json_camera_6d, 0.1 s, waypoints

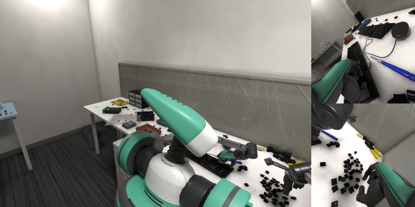R 587 391 728, 2 94 34, 64 -27 72, 10, tips 18 29 107, 17 65 108, 7 43 74, -10 40 66, -22 39 59. L 417 375 982, -8 90 42, 65 37 -67, 9, tips 17 -29 106, 18 -65 108, 7 -43 74, -10 -40 66, -22 -40 59. Base. Camera 702, -1 -94 -33
{"right": {"position": [0.587, 0.391, 0.728], "rotation": [-0.772, -0.204, 0.602, 0.635, -0.273, 0.723], "gripper": 0.010, "thumb": [0.018, 0.029, 0.107], "index": [0.017, 0.065, 0.108], "middle": [0.007, 0.043, 0.074], "ring": [-0.010, 0.040, 0.066], "little": [-0.022, 0.039, 0.059]}, "left": {"position": [0.417, 0.375, 0.982], "rotation": [0.757, -0.221, 0.615, 0.649, 0.367, -0.667], "gripper": 0.009, "thumb": [0.017, -0.029, 0.106], "index": [0.018, -0.065, 0.108], "middle": [0.007, -0.043, 0.074], "ring": [-0.010, -0.040, 0.066], "little": [-0.022, -0.040, 0.059]}, "base": [0.000, 0.000, 0.000]}

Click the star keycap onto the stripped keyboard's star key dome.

{"right": {"position": [0.587, 0.391, 0.729], "rotation": [-0.772, -0.204, 0.602, 0.635, -0.273, 0.723], "gripper": 0.011, "thumb": [0.017, 0.029, 0.107], "index": [0.018, 0.064, 0.108], "middle": [0.007, 0.044, 0.074], "ring": [-0.010, 0.040, 0.066], "little": [-0.021, 0.039, 0.059]}, "left": {"position": [0.419, 0.376, 0.983], "rotation": [0.755, -0.226, 0.616, 0.652, 0.354, -0.670], "gripper": 0.010, "thumb": [0.017, -0.029, 0.107], "index": [0.018, -0.064, 0.107], "middle": [0.007, -0.043, 0.074], "ring": [-0.010, -0.040, 0.066], "little": [-0.021, -0.040, 0.060]}, "base": [0.000, 0.000, 0.000]}
